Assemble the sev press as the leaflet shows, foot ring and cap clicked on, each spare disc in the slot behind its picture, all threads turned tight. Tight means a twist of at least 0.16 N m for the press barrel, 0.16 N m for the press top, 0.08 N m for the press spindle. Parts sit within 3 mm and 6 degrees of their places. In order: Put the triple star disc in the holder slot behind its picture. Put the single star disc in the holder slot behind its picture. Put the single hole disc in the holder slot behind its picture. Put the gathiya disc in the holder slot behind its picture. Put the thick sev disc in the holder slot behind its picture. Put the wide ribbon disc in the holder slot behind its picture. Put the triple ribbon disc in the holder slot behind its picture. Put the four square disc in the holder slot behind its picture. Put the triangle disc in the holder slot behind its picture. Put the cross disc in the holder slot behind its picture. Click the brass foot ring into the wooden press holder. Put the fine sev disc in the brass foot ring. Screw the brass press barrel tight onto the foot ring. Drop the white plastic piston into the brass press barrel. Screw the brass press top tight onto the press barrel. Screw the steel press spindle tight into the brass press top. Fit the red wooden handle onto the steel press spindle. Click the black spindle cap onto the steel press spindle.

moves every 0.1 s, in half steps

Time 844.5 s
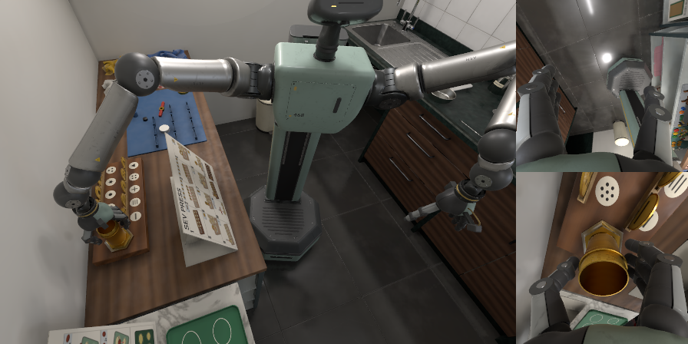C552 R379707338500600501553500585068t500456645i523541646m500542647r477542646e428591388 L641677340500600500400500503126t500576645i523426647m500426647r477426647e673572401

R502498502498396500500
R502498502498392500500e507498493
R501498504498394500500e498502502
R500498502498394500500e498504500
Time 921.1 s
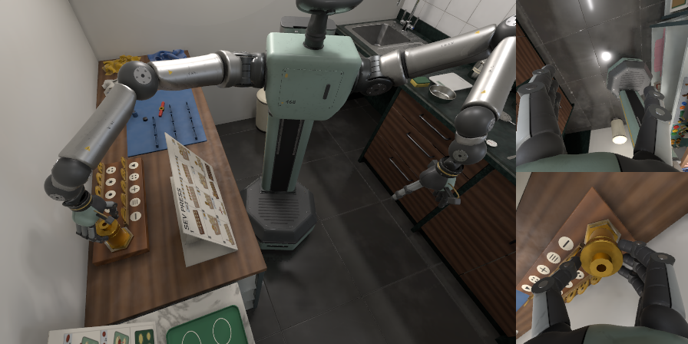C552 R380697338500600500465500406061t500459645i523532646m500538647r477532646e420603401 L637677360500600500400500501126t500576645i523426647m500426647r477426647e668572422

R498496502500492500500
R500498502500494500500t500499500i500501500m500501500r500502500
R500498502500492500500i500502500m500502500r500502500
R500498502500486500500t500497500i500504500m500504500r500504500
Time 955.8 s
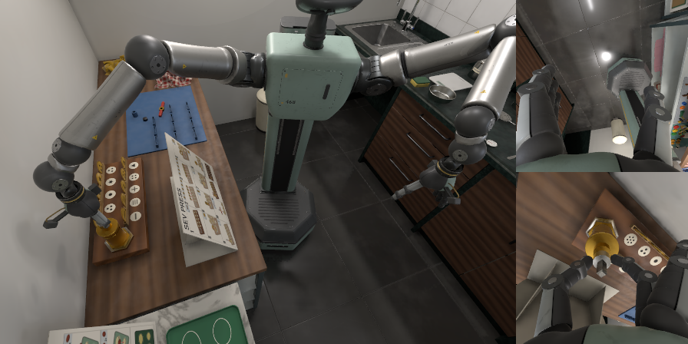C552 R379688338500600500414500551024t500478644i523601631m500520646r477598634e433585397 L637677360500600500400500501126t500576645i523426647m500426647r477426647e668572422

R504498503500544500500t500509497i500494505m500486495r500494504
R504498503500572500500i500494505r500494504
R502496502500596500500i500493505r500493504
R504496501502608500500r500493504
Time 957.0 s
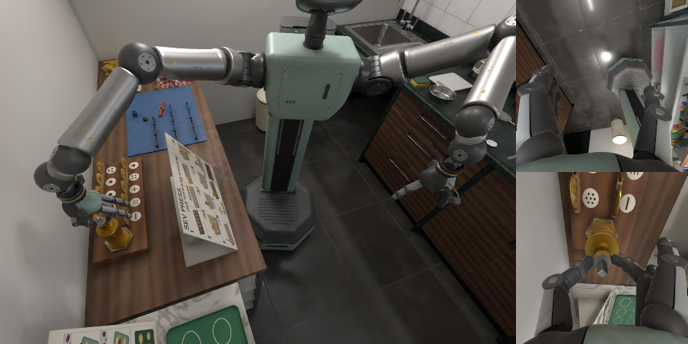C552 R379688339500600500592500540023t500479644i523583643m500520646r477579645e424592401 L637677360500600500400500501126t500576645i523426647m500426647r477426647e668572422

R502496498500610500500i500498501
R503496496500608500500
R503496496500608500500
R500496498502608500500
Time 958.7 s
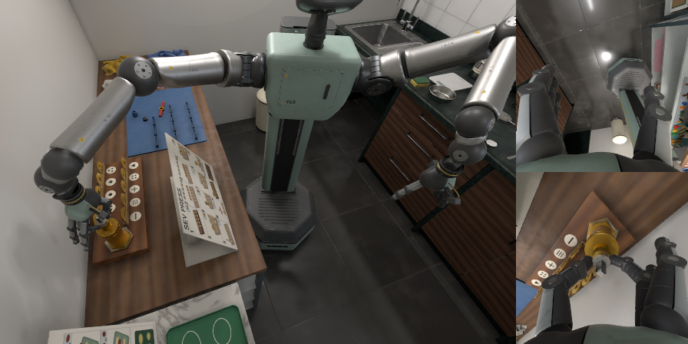C552 R380688338500600501461501408023t500478645i523581644m500518646r477579645e421600400 L637677360500600500400500501126t500576645i523426647m500426647r477426647e668572422

R500496502498492500500t500499500i500501500m500501500
R500496502500492502500i500501500
R500498502500492502500m500501500
R502498502500486500500t500499500m500501500
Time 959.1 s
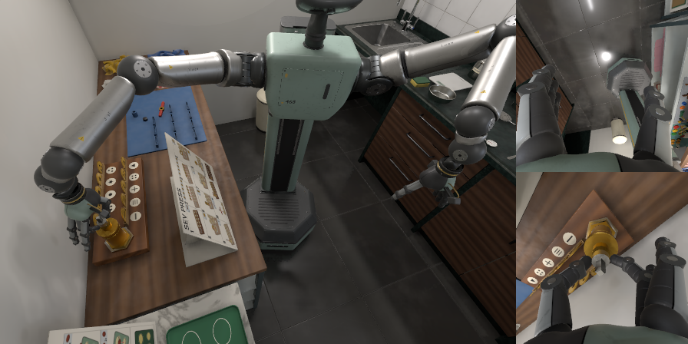C552 R380688338500600500466500406026t500476645i523582644m500520646r477579645e421600401 L637677360500600500400500501126t500576645i523426647m500426647r477426647e668572422

R501498504500476500500t500497500m500503500
R502498502500460500500t500495500i500507496m500506500r500508496
R502498502500442500500t500495500i500511493m500506500r500514492
R502496502498420500500t500498500i500511493r500514492
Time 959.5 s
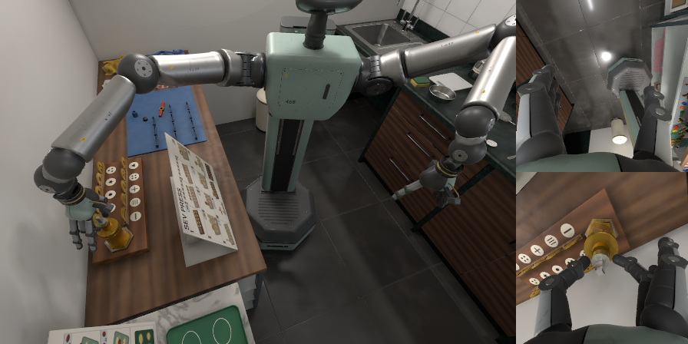C552 R379688338500600500495500400035t500472645i523587641m500525646r477585642e422598401 L637677360500600500400500501126t500576645i523426647m500426647r477426647e668572422

R502498502498400500500t500499500i500511492m500503501r500512492
R501498504500396500500i500510492r500509493
R501498504500394500500i500508493
R502498502498394500500
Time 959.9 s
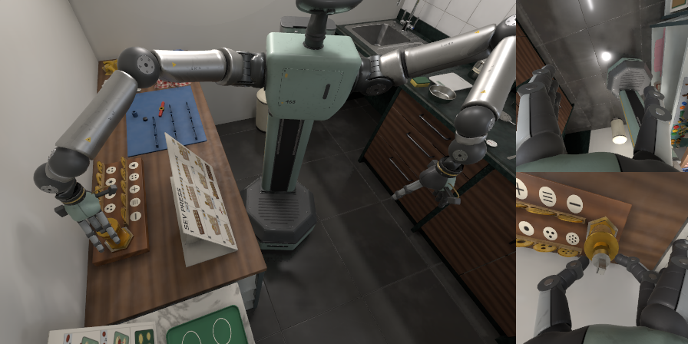C552 R380688338500600501567500426039t500471645i523599632m500528647r477596635e424593401 L637677360500600500400500501126t500576645i523426647m500426647r477426647e668572422

R502498502498394500500i500503497r500504497
R502498502498394500500
R502498502498396500500
R502498502498396502500r500504496
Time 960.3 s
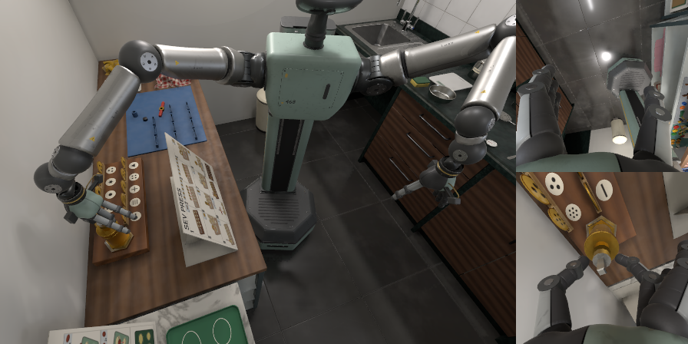C552 R380688338501600500600499498039t500471645i523602629m500528647r477599633e427589400 L637677360500600500400500501126t500576645i523426647m500426647r477426647e668572422

R502498502498394502500r500504496
R502496502500392500500
R502498502500392500500
R500498502498394500500
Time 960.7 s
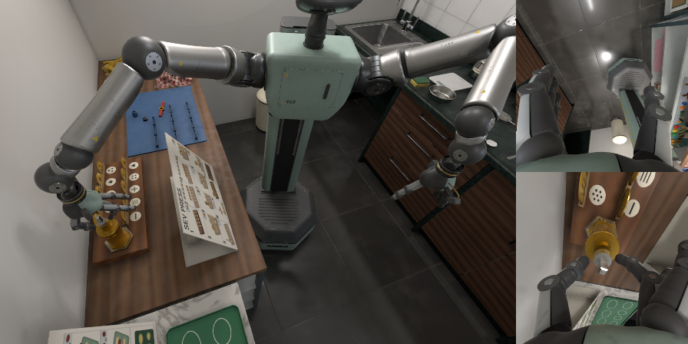C552 R380688338500600500577500564039t500471645i523602629m500528647r477598633e430586398 L637677360500600500400500501126t500576645i523426647m500426647r477426647e668572422

R502498502498396500500
R501498504498394500500
R502498502498394500500e505504493
R502498502500394500500e501506496
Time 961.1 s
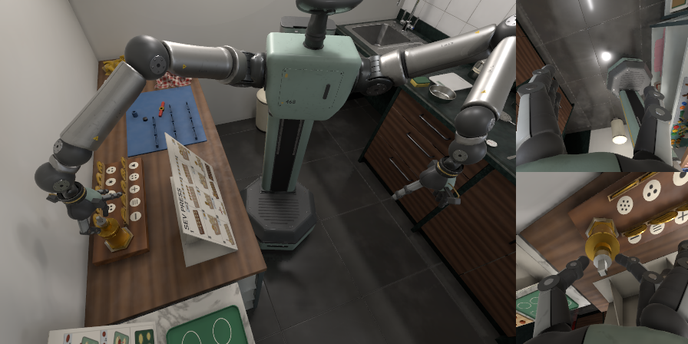C552 R380688338500600500506500600039t500471645i523602629m500528647r477598633e433585397 L637677360500600500400500501126t500576645i523426647m500426647r477426647e668572422

R500498502500394500500
R500498502498394500500e501504496
R502498502498396500500e498502500
R502496502498418500500
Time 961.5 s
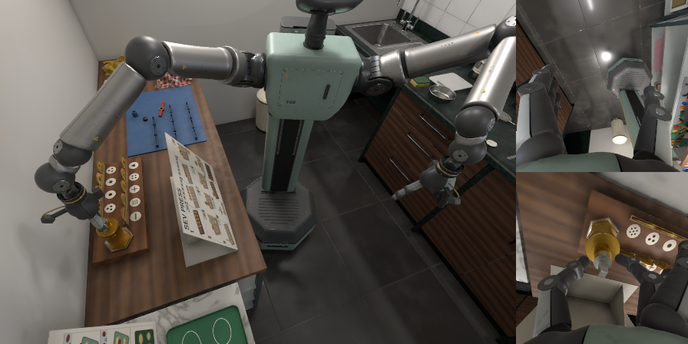C552 R380688338500600500425500567039t500471645i523602629m500528647r477598633e433585397 L637677360500600500400500501126t500576645i523426647m500426647r477426647e668572422

R502496502500440500500e501504496
R502498502500466500500
hold
hold
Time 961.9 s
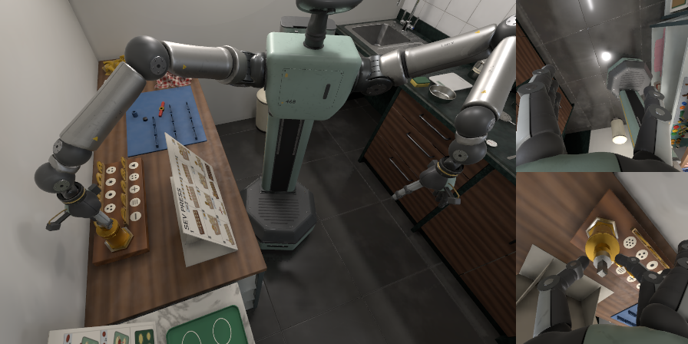C552 R380688338500600500409500542039t500471645i523602629m500528647r477598633e433585396 L637677360500600500400500501126t500576645i523426647m500426647r477426647e668572422

hold
R502496502500504500500t500503500m500496500
R502496502500506500500t500507500m500492500
R502498502500508500500t500510500m500494500
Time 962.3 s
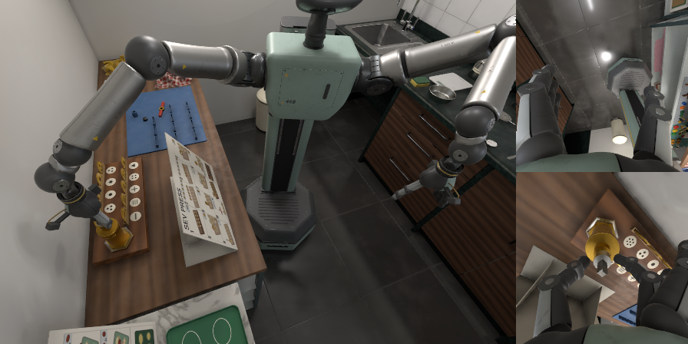C552 R380688338500600500410500544033t500473645i523602629m500524647r477598633e433585397 L637677360500600500400500501126t500576645i523426647m500426647r477426647e668572422

R500498502500508500500t500505500m500494500
R500498502500510500500t500505500m500494500
R502498502500514500500t500502499i500500501m500495498
R502498502500526500500t500506498i500498502m500491497r500502498
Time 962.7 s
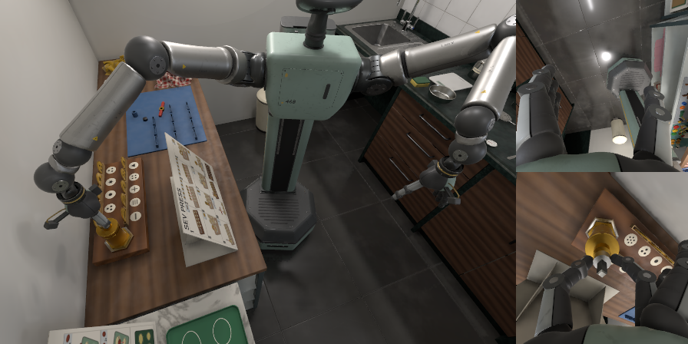C552 R379688338500600500414500550025t500478645i523602629m500520647r477598633e432585397 L637677360500600500400500501126t500576645i523426647m500426647r477426647e668572422

R502498502500544500500t500509496i500494505m500486494r500498501
R502498502500572502500t500509497i500494505m500485495r500495504
R502496502500596502500t500510497i500494505m500485495r500495504
R502496502500608500500i500494505r500497502
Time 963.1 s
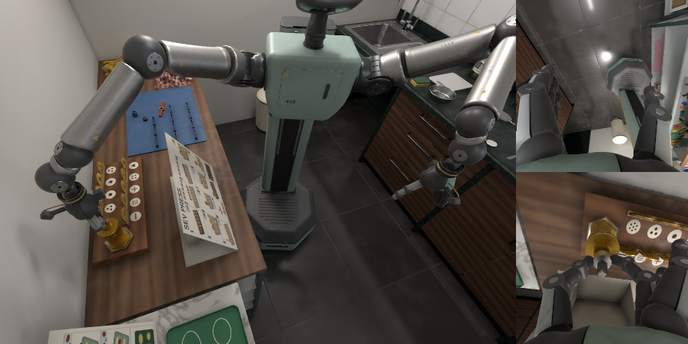C552 R379688338500600500452500588023t500479644i523597634m500520647r477592638e430586399 L637677360500600500400500501126t500576645i523426647m500426647r477426647e668572422

R502496502500608500500i500493505r500498501
R502496502502610500500i500493504r500498501
R504496501502612500500t500509497i500493504r500496502
R504496501500610500500i500493504m500484494r500495503
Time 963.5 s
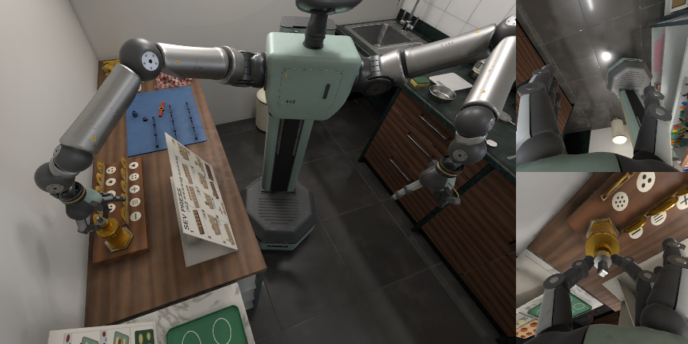C552 R379689338500600500534500594023t500480645i523588640m500520647r477588640e427589400 L637677360500600500400500501126t500576645i523426647m500426647r477426647e668572422

R502496500500608500500i500493504r500495503
R502496500500610500500i500493504r500495503
R504496501502610500500i500493503
R502496498502610500500
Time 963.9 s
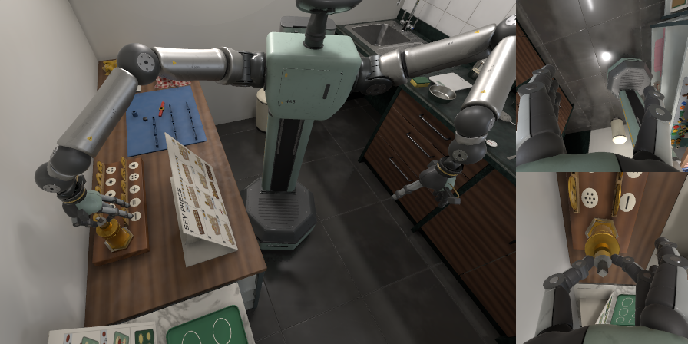C552 R379689339500600500588500547023t500480645i523581644m500520647r477583643e424593401 L637677360500600500400500501126t500576645i523426647m500426647r477426647e668572422

R502496498500608502500
R502496498500610502500e493530495
R502496498500610500500
R500496498500610500500
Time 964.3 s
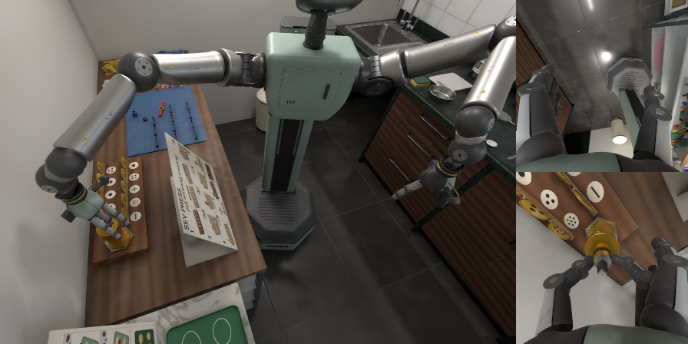C552 R380689339500600500590500456023t500480645i523577645m500520647r477582644e422598401 L637677360500600500400500501126t500576645i523426647m500426647r477426647e668572422

R500496498500608500500e502514490
R500496498500610500500e503506492
R500496498500610502500e506502491
R500496500500608502500e506500491
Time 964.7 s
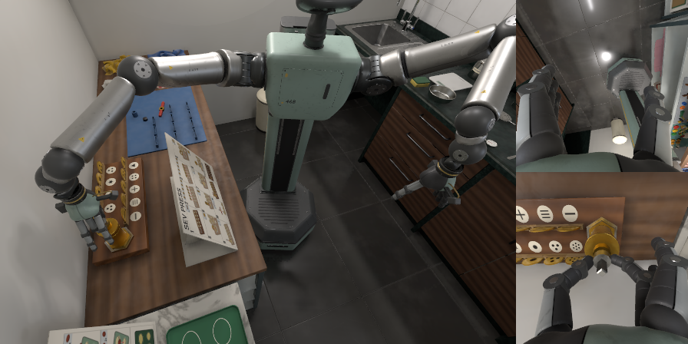C552 R380689338500600500527500404023t500479645i523577645m500519646r477582644e421600401 L637677360500600500400500501126t500576645i523426647m500426647r477426647e668572422

R500496500500604500500e505502493
R500496500500588500500
R500496500500560502500e505500495
R500496500500532502500
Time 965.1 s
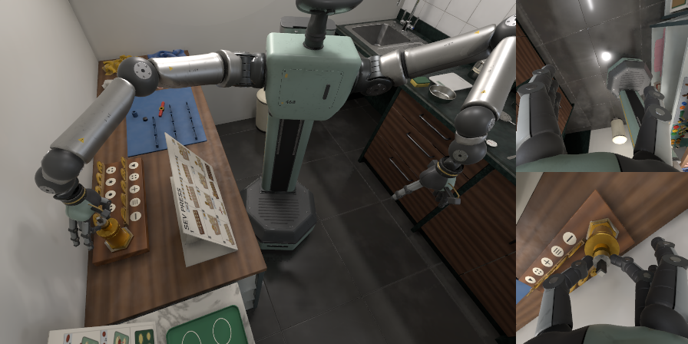C552 R380689338500600500463501407023t500479645i523577645m500519646r477582644e421600401 L637677360500600500400500501126t500576645i523426647m500426647r477426647e668572422

Rm500486495
hold
R500496502
Rt500508498m500490497
R500496502500496500500t500503499m500496499
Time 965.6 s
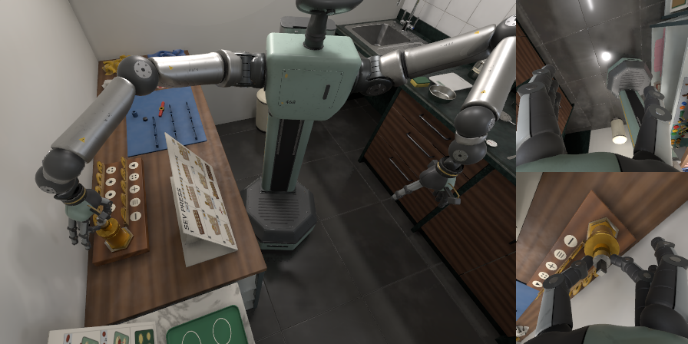C552 R380689338500600500459500409023t500478645i523577645m500519647r477582644e421600401 L637677360500600500400500501126t500576645i523426647m500426647r477426647e668572422

R500496502500494500500t500499500m500501500
R500496502498492500500
R500496502498490500500t500499500
R502498502500484502500m500501500
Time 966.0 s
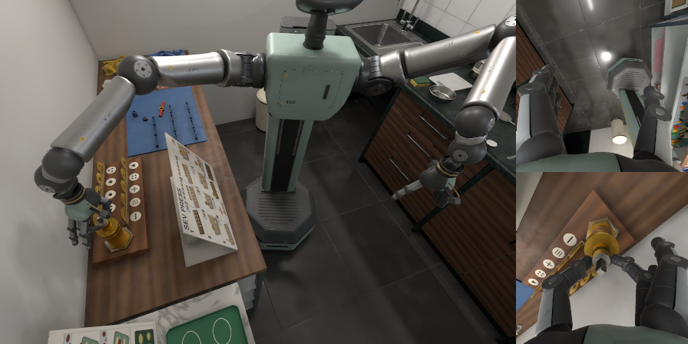C552 R379689338501600500465500406026t500476645i523577645m500520647r477582644e421600401 L637677360500600500400500501126t500576645i523426647m500426647r477426647e668572422

R502498500500476502500t500497500i500502499m500504500r500501499
R502498502500460500500t500493500i500509495m500507500r500508495
R502498502500442500500t500493499i500514493r500512492
R502498502500422500500t500496500i500518490r500513491
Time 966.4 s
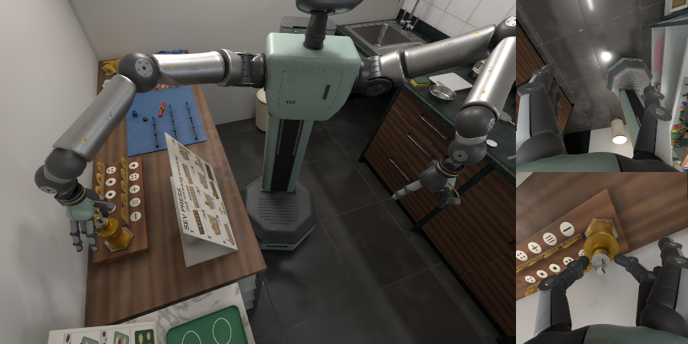C552 R380689338500600500501500400038t500471645i523588640m500526647r477590638e422598401 L637677360500600500400500501126t500576645i523426647m500426647r477426647e668572422

R501498504498406500500t500499500i500512492r500512491
R502498502498398500500t500501500i500510492r500509493
R502498502500398500500r500506495
R502498502500396500500i500505496
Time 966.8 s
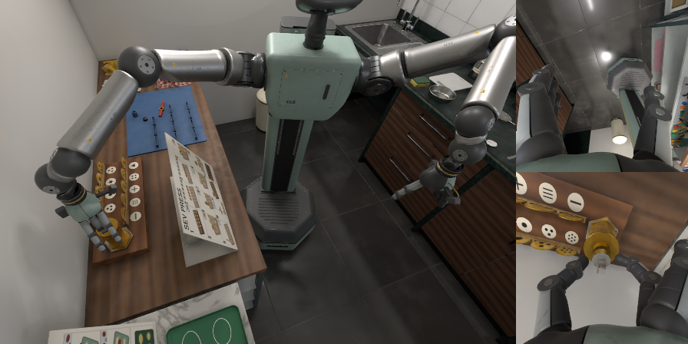C552 R379689338500600501570500429039t500470645i523600631m500527647r477601630e424594401 L637677360500600500400500501126t500576645i523426647m500426647r477426647e668572422

R502498502498396500500i500503498r500502498
R502498502498396500500
R502496502498398500500
R502498502498398500500
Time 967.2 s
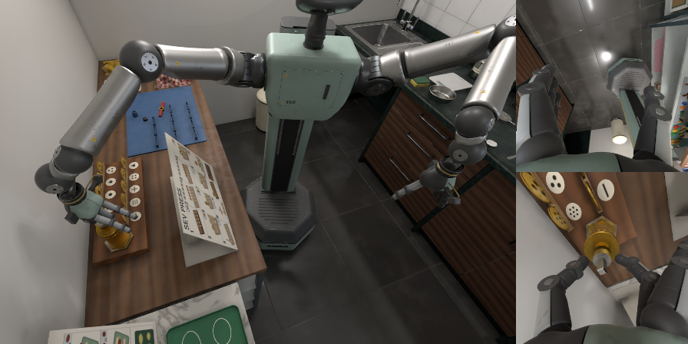C552 R380689338500600500600500500039t500471645i523603629m500527647r477602629e427589400 L637677360500600500400500501126t500576645i523426647m500426647r477426647e668572422

R502498502498398500500
R502498502500398500500
R502498502500398502500
R499498504498398500500
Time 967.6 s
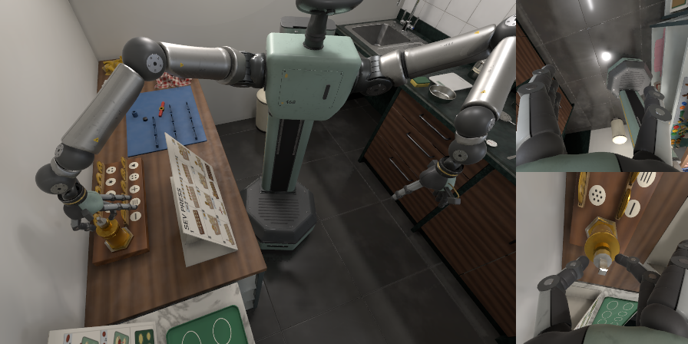C552 R380689338500600501570500571039t500471645i523603629m500527647r477602629e430587398 L637677360500600500400500501126t500576645i523426647m500426647r477426647e668572422

R500498502498402500500
R501498504498418500500
R502498502498440500500
R502498502500468500500
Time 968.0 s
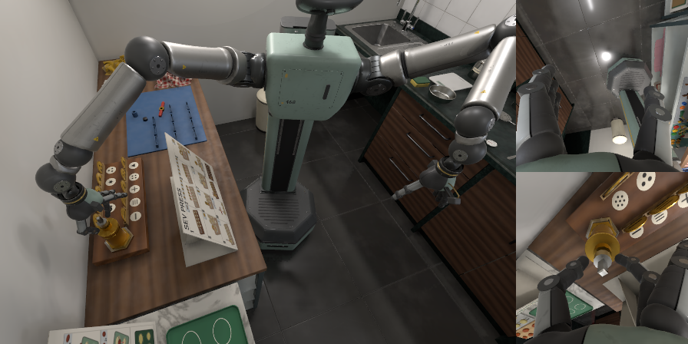C552 R380689338500600500522500598039t500471645i523603629m500527647r477602629e433586397 L637677360500600500400500501126t500576645i523426647m500426647r477426647e668572422

hold
hold
R500496502498504500500t500502500m500498500
R500496502498506500500t500506500m500494500
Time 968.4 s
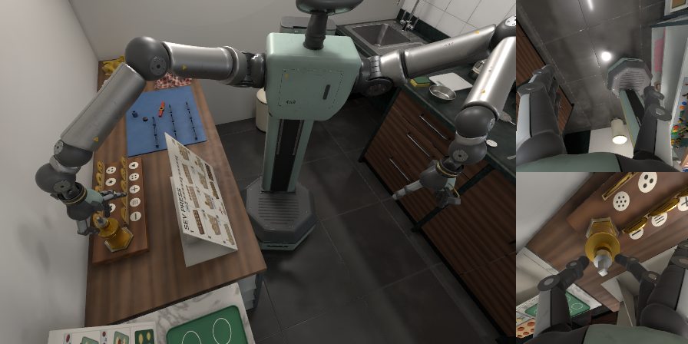C552 R380689338500600500521500598039t500471645i523603629m500527647r477602629e433586397 L637677360500600500400500501126t500576645i523426647m500426647r477426647e668572422

R500498502500508500500t500509500m500491500
R502498502500508500500t500505500m500495500
R502498500500510500500t500505500
R502496500500514500500t500501500m500497499
